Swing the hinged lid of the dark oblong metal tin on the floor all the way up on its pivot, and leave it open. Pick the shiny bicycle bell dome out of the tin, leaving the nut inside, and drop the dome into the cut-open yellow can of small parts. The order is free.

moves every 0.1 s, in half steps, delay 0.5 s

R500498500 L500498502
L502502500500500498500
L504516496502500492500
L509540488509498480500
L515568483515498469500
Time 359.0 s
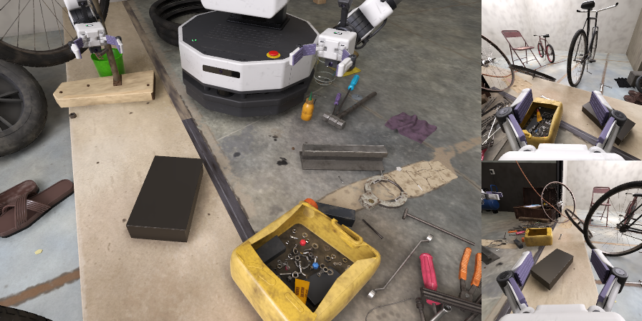C544 R408592445550507414414493450096e371513513 L540574396441507420420509559096e623512451

L525596479522498455500
L535622482531500445500
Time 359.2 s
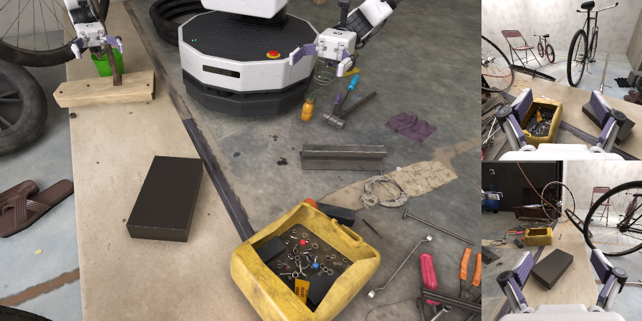C544 R408592444550507414414493450096e371512513 L540575396441507420420510559096e623512451

L545638490537502438500
L552646500543506434500
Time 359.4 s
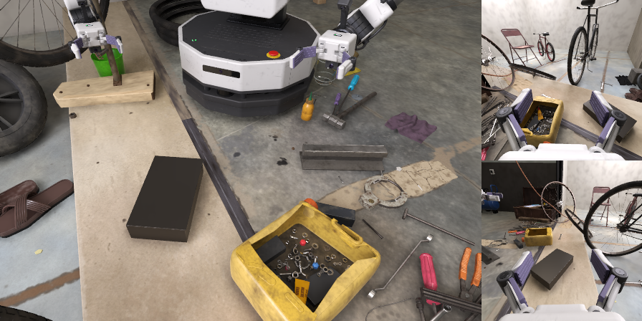C544 R408591444550507414414493450096e371512513 L541578395442513420421513559096e622512450

L557650515551510434500
L555644531559516439500
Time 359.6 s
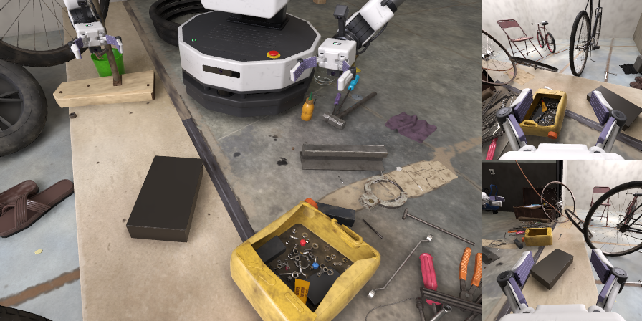C544 R408592444550507414414493450096e371512513 L543588393445526421422520560096e619511448

L546634544563520447500
L526616553564524459500
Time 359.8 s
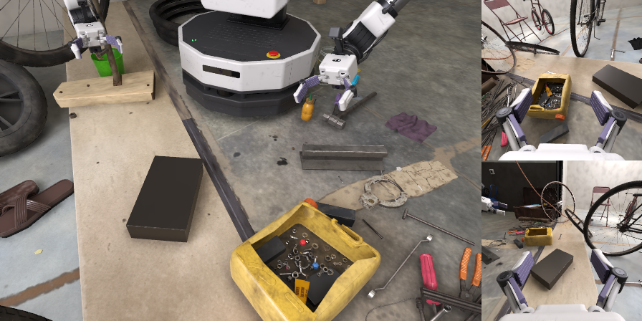C544 R408591444550507414414493450096e371512513 L547602391452546425428528563096e615511444

L499598558563526475500
L469580555558526495500
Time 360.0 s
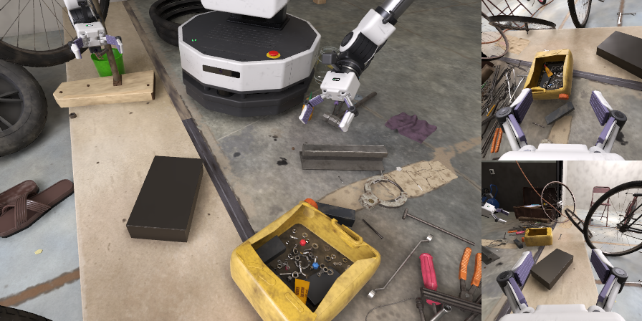C544 R408592444550507414414493450096e371512513 L553617392462567436437532571096e609512440

L438566545551526512500
L408554534541526528500
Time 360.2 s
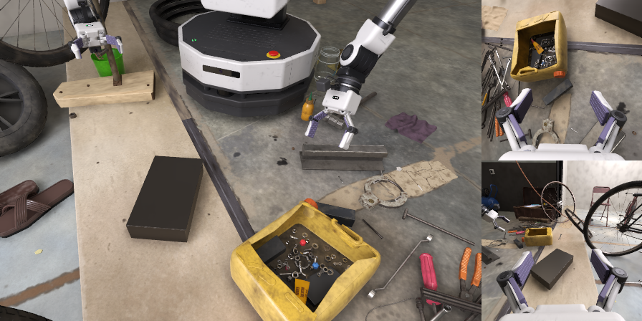C544 R408591444550507414414493450096e371512513 L558632397473585455449527581096e601513435

L385538517528524543500
R500498502 L374520500514522553500
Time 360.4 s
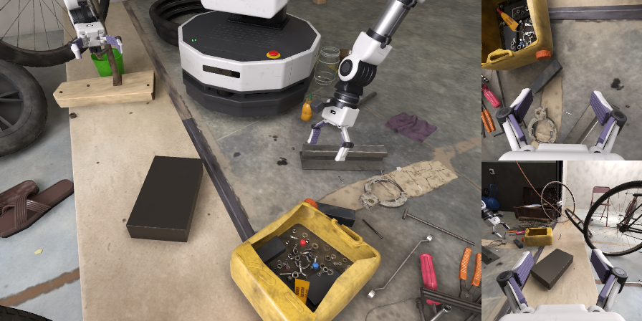C544 R408592444550507414414493450096e371512513 L560640401478593471456517588096e596514432

L367508486501518560500
L363498476489514564500
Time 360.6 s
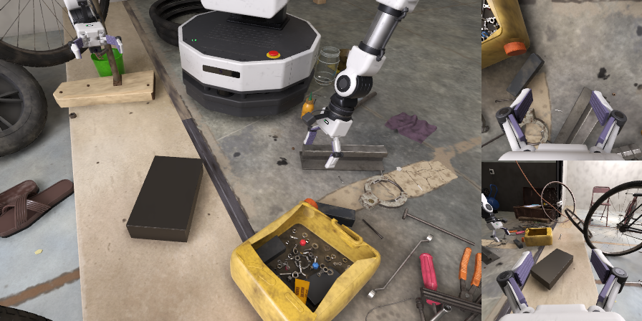C544 R408591444550507414414493450096e371512513 L554649407475597497466494594096e582521426

L371490468481510563500
L385482467477506559500
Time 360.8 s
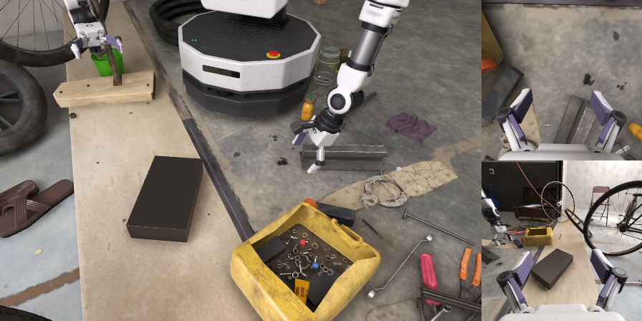C544 R408592444550508414414493450096e371512513 L546653409466594508474483595096e576524424

L401478467475504555500
L419476472474500547500
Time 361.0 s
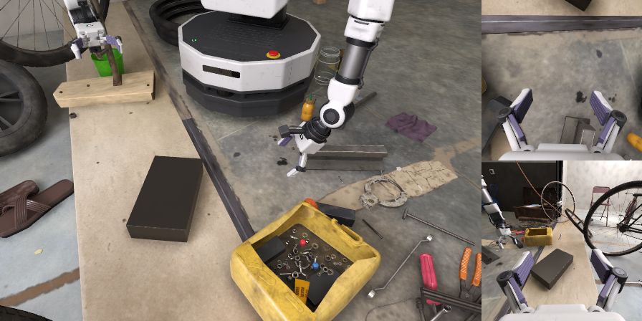C544 R408592445550507414414493450096e371512513 L529655408447583515488474596096e564534421

L437478477476498537500
L457482484483498527500
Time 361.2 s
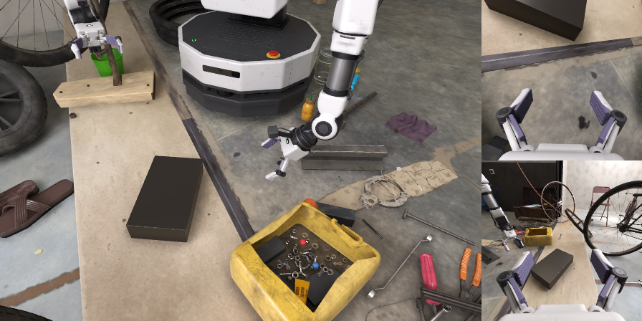C544 R408592445550507414414493450096e371512513 L516655405431571514497478598096e558541420

L474490491489498518500
L490494496
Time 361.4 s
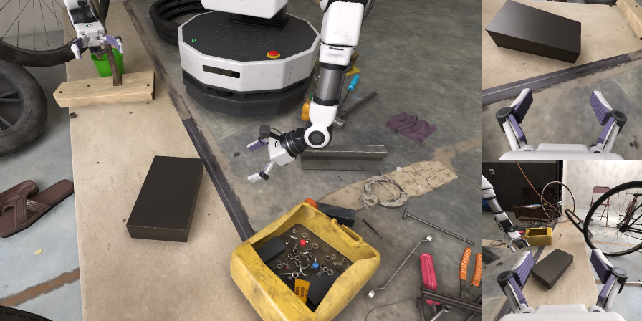C544 R408592445550507414414493450096e371512513 L505653402419558510502486599096e553546421

L498496500498498504500
L500498500
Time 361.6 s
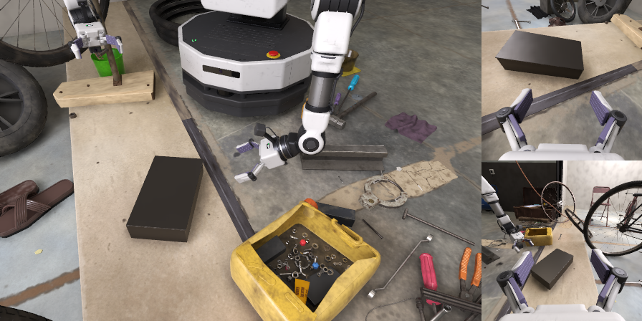C544 R408592445550507414414493450096e371512513 L498650399412548506503495600096e550550421

hold
hold
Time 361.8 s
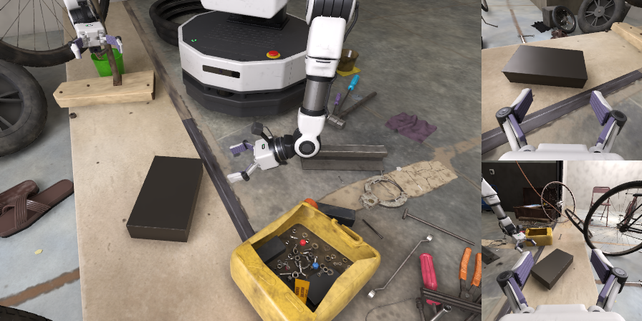C544 R408592445550507414414493450096e371512513 L495649398409542503503499600096e548552422

L496510502500500500460
L490524502500500500460
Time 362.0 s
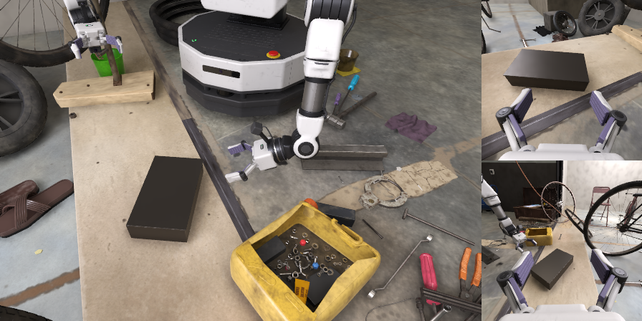C544 R408592445550507414414493450096e371512513 L495649398409541503503500600096e548552422

L480542503500500500460
L474552503500500500460
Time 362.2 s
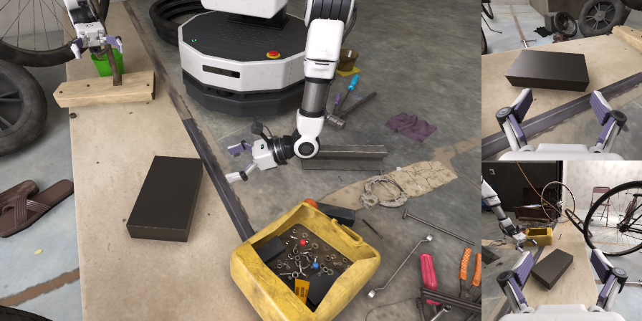C544 R408592445550507414414493450096e371512513 L495649398409541502503500600096e548552422

L472560503500500500460
L474560503500500500460
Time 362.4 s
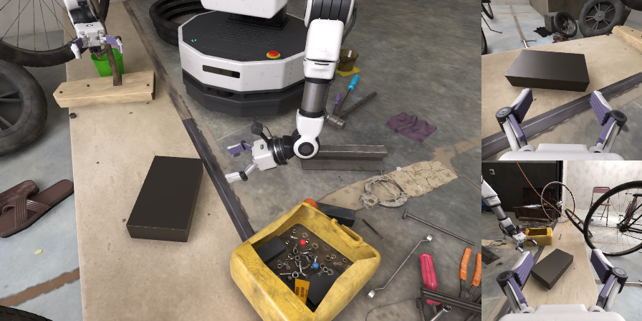C544 R408592445550507414414493450096e371512513 L494650398409541502503500600094e548553422

L478548503
L484534501
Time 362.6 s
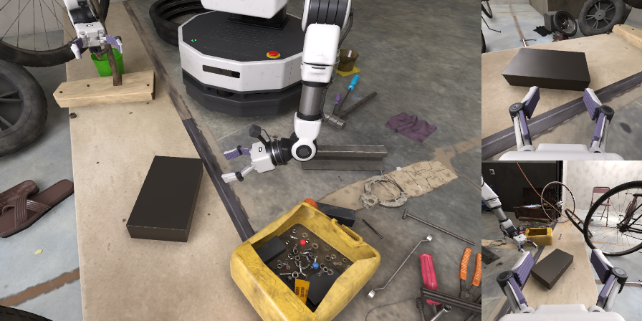C544 R408592445550507414414493450096e371512513 L493653398409541503503500600065e547555422

L492516500
hold
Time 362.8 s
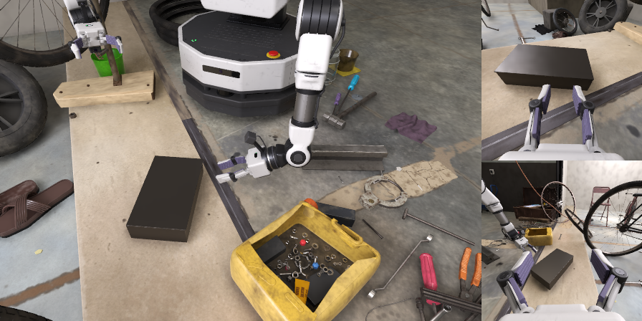C544 R408592445550507414414493450096e371512513 L490658398409541503503500600028e545561423

hold
hold
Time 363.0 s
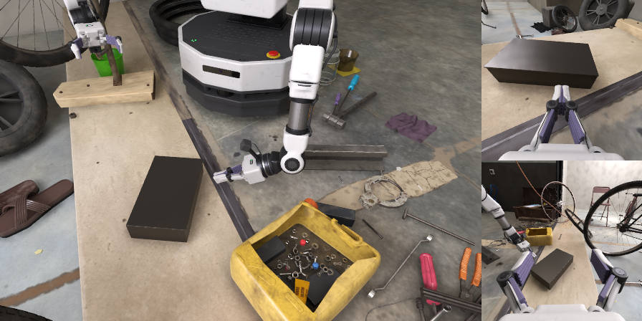C544 R408592445550507414414493450096e371512513 L488665399409540504504499600000e543568425

hold
hold
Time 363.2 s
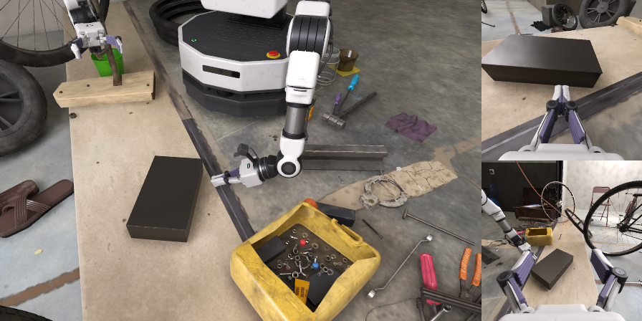C544 R408592445550507414414493450096e371512513 L486668398409540503504500600000e541572427

hold
hold
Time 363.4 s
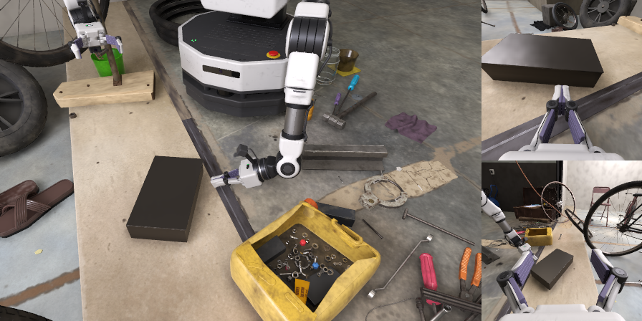C544 R408592445550507414414493450096e371512513 L486668398409541503503500600000e541573427

L484506503
L470514507
L458516508
L458512506498498500500
L466500504
L480488503
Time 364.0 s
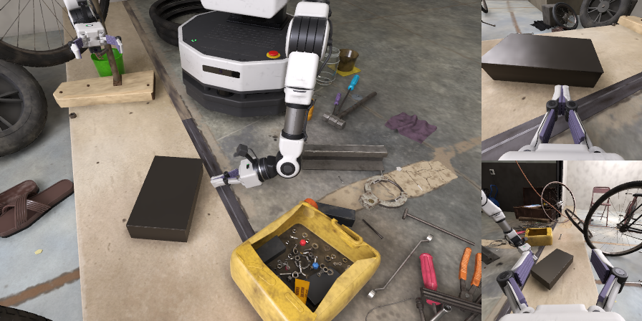C544 R408592445550507414414493450096e371512513 L486668398409541503503500600000e541574427

L490474502
L494466502
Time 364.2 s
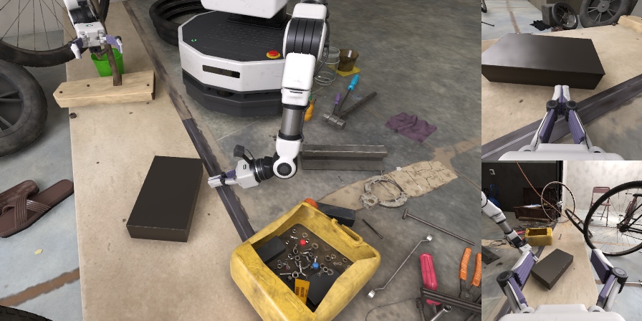C544 R408592445550507414414493450096e371512513 L482670399409541503503500600000e538576429

L496456500
L492448500
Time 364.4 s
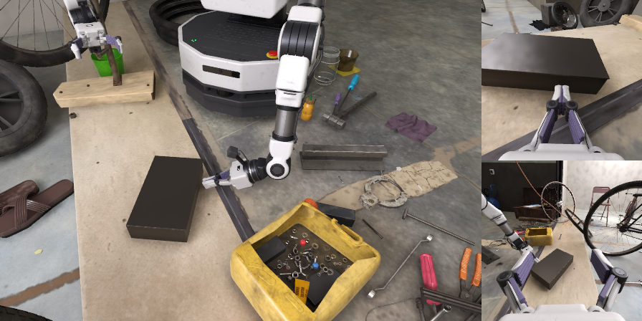C544 R408592445550507414414493450096e371512513 L479671400409541503503500600000e537577430

L484436501500500498500
L472426503500500496500
